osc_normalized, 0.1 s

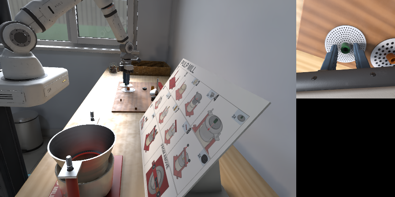R 466 360 891, 0 0 -100, 51 -86 0, 31. Base. Camera 541 -743 1202, 7 93 -36, 100 -5 6

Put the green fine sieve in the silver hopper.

[0.000, 0.002, -0.003, 0.000, 0.000, 0.000, 0.44, 0.000, 0.000, 0.000]
